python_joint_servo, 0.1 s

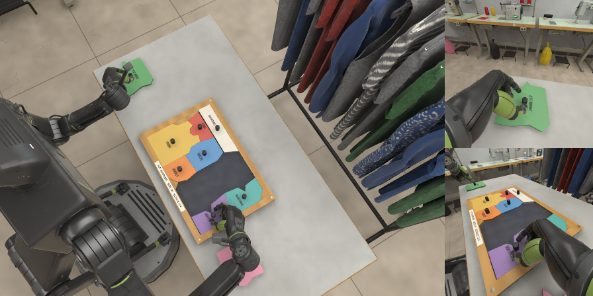R joints -16 51 12 102 101 -73 -21, 327 -311 33, -30 55 -78, 87 48 0, 13, tips 15 27 124, 15 67 125, 6 42 73, -10 41 65, -21 39 59. L joints 7 11 -21 119 -41 -112 119, 427 290 55, 58 16 -80, 26 -97 0, 17, tips 15 -24 124, 15 -69 125, 6 -43 74, -10 -40 66, -21 -39 59. Torso joints 416. Base. Camera 212 -477 1336, 21 24 -95, 74 -67 0
right.servo_j([-0.271, 0.896, 0.217, 1.776, 1.770, -1.278, -0.367])
right.gripper.move(0.013)
right.move_thumb(0.015, 0.027, 0.124)
right.move_index(0.015, 0.067, 0.125)
right.move_middle(0.006, 0.042, 0.073)
right.move_ring(-0.010, 0.041, 0.065)
right.move_little(-0.021, 0.039, 0.059)
left.servo_j([0.124, 0.198, -0.366, 2.084, -0.715, -1.963, 2.070])
left.gripper.move(0.017)
left.move_thumb(0.015, -0.024, 0.124)
left.move_index(0.015, -0.069, 0.125)
left.move_middle(0.006, -0.043, 0.074)
left.move_ring(-0.010, -0.040, 0.066)
left.move_little(-0.021, -0.039, 0.059)
torso.move(0.416)
base.move(0.000, 0.000, 0.000)

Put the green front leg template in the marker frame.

right.servo_j([-0.295, 0.917, 0.264, 1.819, 1.785, -1.279, -0.316])
right.gripper.move(0.017)
right.move_thumb(0.015, 0.024, 0.124)
right.move_index(0.015, 0.070, 0.125)
right.move_middle(0.006, 0.043, 0.074)
right.move_little(-0.021, 0.040, 0.059)
left.servo_j([0.113, 0.198, -0.357, 2.052, -0.706, -1.926, 2.094])
left.gripper.move(0.016)
left.move_ring(-0.010, -0.041, 0.065)
